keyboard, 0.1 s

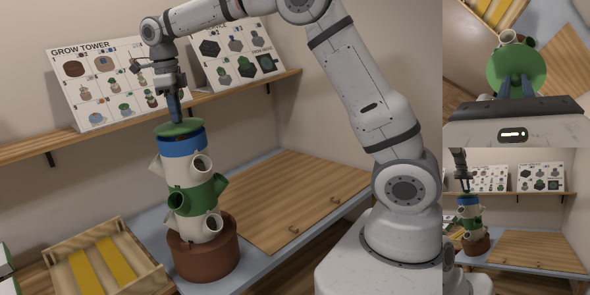R -157 203 816, 0 100 0, 12 0 99, 22. Camera 698, -6 36 93, 99 16 0

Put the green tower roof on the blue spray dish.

> x22
